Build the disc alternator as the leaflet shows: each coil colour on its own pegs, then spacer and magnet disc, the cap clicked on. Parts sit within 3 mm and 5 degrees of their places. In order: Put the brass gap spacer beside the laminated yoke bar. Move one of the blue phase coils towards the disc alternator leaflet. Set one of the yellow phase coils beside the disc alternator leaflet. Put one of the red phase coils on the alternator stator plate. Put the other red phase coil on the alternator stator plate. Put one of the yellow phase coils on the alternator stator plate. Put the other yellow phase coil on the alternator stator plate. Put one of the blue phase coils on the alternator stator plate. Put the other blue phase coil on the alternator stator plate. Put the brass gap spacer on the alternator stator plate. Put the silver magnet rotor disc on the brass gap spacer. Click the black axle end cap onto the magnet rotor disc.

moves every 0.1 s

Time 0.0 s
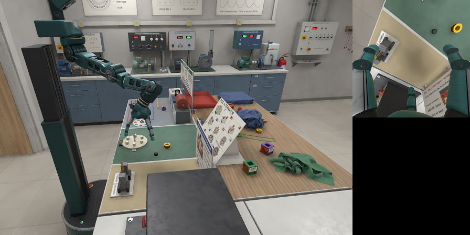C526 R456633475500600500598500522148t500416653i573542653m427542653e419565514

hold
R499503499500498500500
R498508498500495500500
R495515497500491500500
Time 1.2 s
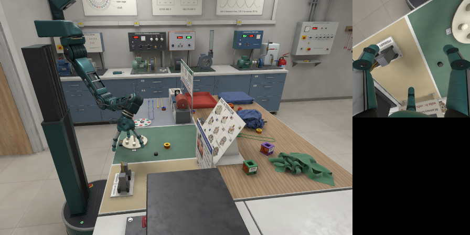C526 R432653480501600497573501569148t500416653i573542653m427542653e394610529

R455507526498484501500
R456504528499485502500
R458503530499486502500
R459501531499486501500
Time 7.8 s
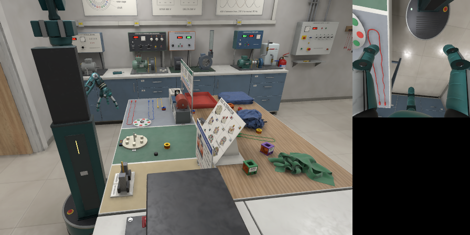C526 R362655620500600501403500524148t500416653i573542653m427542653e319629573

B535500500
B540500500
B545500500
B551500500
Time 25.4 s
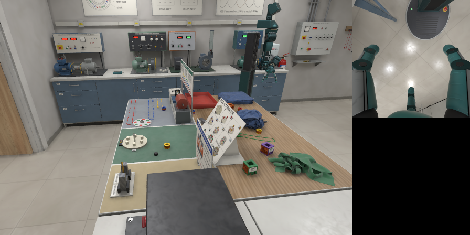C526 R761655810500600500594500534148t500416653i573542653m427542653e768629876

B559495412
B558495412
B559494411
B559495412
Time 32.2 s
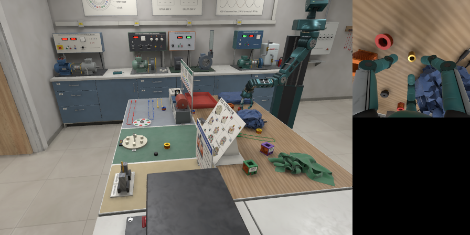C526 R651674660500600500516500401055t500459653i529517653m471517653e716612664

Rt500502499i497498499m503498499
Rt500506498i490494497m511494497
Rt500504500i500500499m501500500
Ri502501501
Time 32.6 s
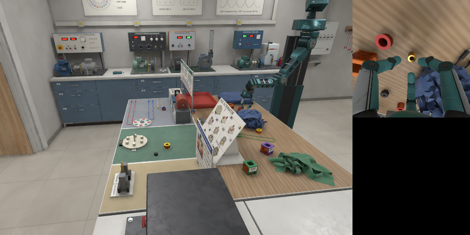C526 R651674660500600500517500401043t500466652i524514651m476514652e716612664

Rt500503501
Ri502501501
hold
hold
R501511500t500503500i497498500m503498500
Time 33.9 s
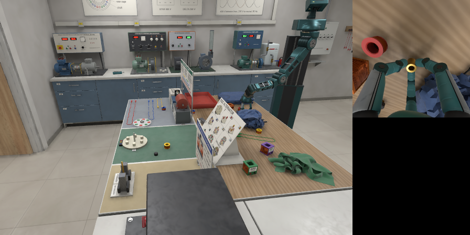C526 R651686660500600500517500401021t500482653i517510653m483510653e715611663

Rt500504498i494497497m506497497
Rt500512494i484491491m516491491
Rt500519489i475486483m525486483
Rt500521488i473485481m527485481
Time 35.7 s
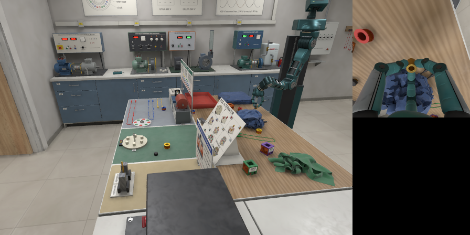C526 R674667651499600500553500415018t500484652i515509652m485509652e740625667

R534481485500483499500
R534482485500483499500
R532485487500483499500
R529488488500485499500
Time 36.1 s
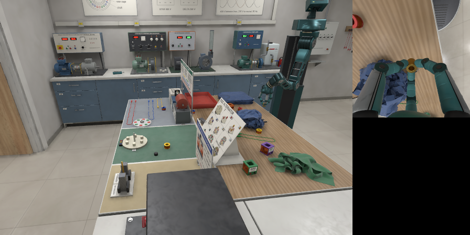C526 R688660645500600500572500431018t500484652i515509652m485509652e750627669

R523492490500488499500
R516496493499492500500
R508499496499496500500
hold
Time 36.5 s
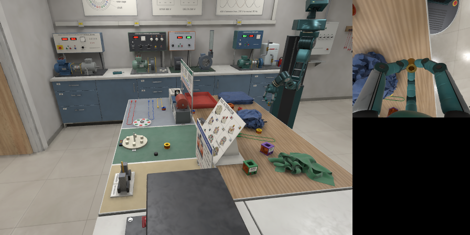C526 R695658642499600500581500441018t500484652i515509652m485509652e754628671

R500500500500500499500
hold
B501500500
B509500500
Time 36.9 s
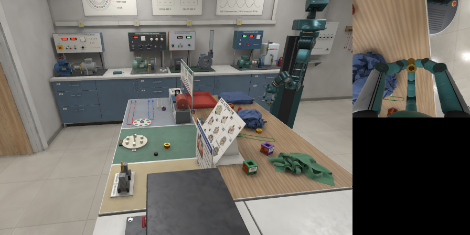C526 R695658642500600500581500441018t500484652i515509652m485509652e754628671

B523500500
B532500499
B529500499
B517500498
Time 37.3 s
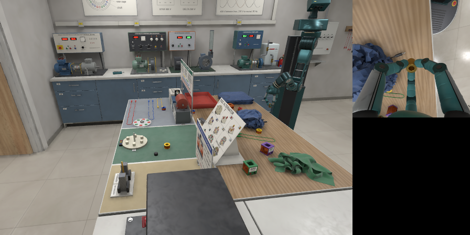C526 R693658631500600500581500441018t500484652i515509652m485509652e752628661

B507500496
B504500489
B508500481
B513500471
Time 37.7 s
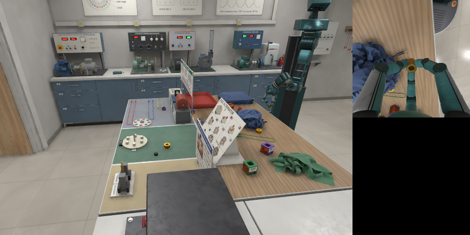C526 R691657632500600499579499439018t500484652i515509652m485509652e750628658

B518499463
R497502494 B522499454
B526499447
B529498441
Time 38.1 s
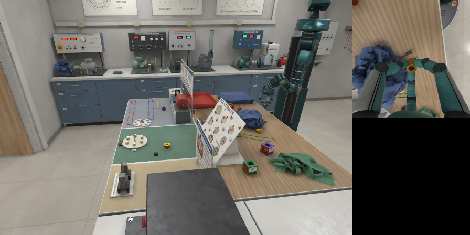C526 R681658632500600500571500429018t500484652i515509652m485509652e744628652

B532498434
B534498429
B536497425
B539497419
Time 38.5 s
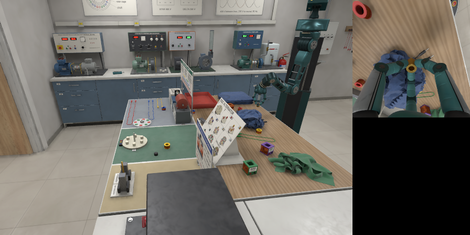C526 R667658638500600500555500417018t500484652i515509652m485509652e733628644

R499500500 B541497417
B541497417
B541496414
B542496414
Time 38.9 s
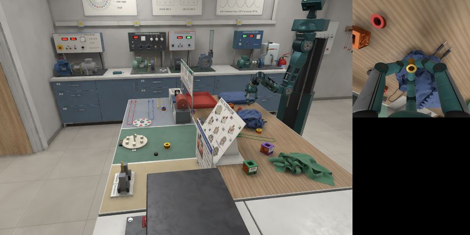C526 R652658647500600500533500406018t500484652i515509652m485509652e717628638

B542496416
B541497419
B539497420
B537497422
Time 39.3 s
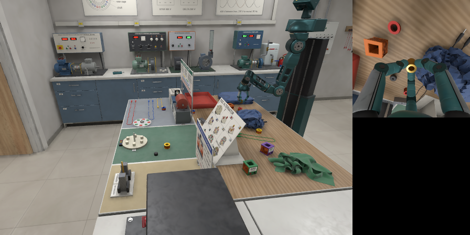C526 R639658660500600500509500400018t500484652i515509652m485509652e700628635

B536497426
B534497432
B531498438
B527498445
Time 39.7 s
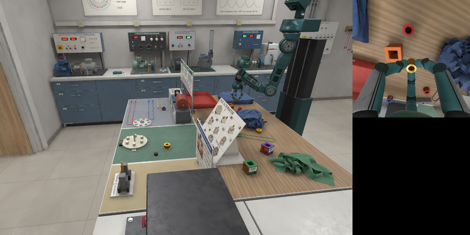C526 R632658673500600500489500401018t500484652i515509652m485509652e686628636

B524498452
B520498458
R501499500 B516499467
B512499476
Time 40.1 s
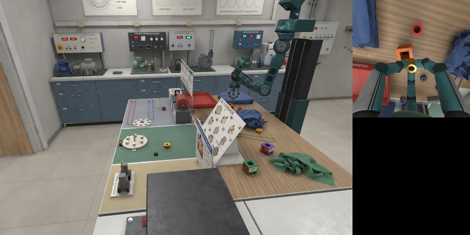C526 R628658682500600499476500403018t500484652i515509652m485509652e678628638

B508499483
R500500499 B504499491
hold
R501499499
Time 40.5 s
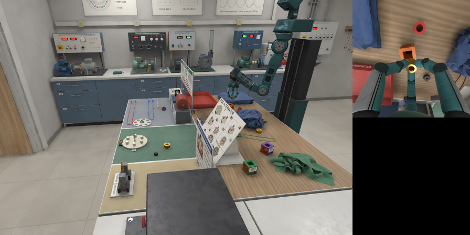C526 R627658684500600500474500404018t500484652i515509652m485509652e676628639

hold
hold
hold
R494502494500496500500 B500500500
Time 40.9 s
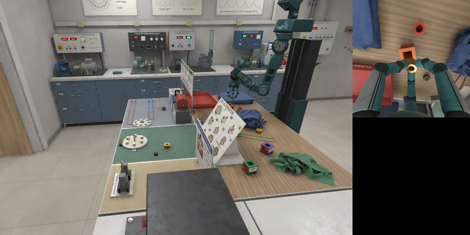C526 R628658684500600500474500404018t500484652i515509652m485509652e676628639

R489503487500492500500
R483505477500488501500
R478507470500485501500
R474508464500483501500
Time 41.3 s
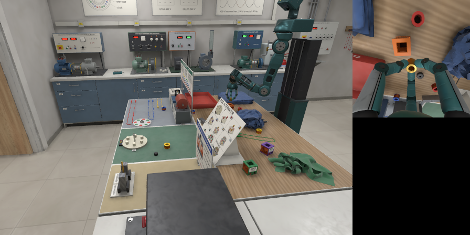C526 R621660675499600500489500401018t500484652i515509652m485509652e676628637

R472508460500481500500
R471509457500480500500
R471508457499480500500
R471508457499480500500
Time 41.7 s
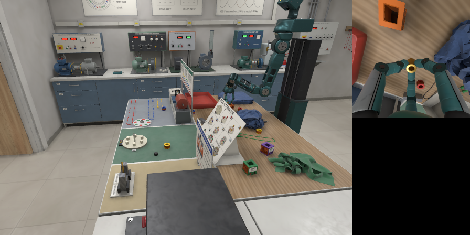C526 R609664658500600500517500401018t500484652i515509652m485509652e674628634

R471508457499480500500
R471508457500481501500
R470508457500481501500
R470508457499480500500
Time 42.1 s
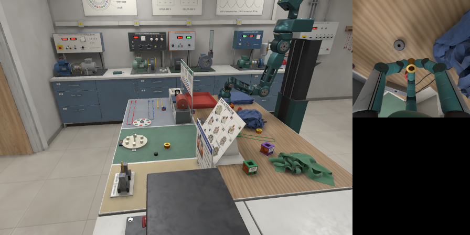C526 R597667640500600501544500410018t500484652i515509652m485509652e668627630

R470508458499480500500
R471508459500480501500
R472509459500481501500
R473512461499482500500
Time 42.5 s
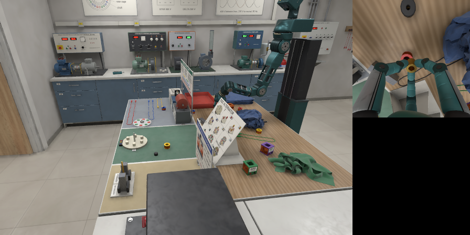C526 R586671622500600501568500426018t500484652i515509652m485509652e660624625

R476513466499483500500
R481513474499487501500
R487511483499491501500
R494507492499495501500
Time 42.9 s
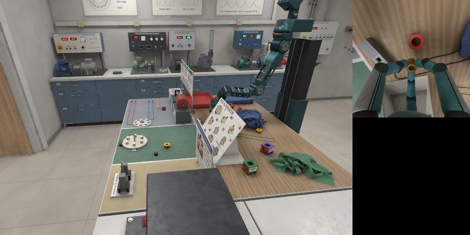C526 R578677610501600500581499441018t500484652i515509652m485509652e654621621

hold
hold
R500499501
hold
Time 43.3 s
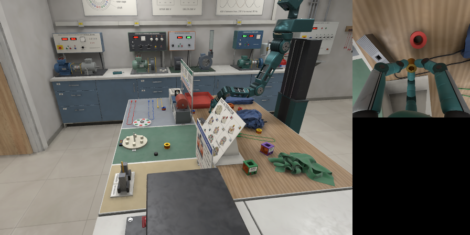C526 R577677610500600500582500442018t500484652i515509652m485509652e654621621

hold
R499508501
R498516501
R498519501
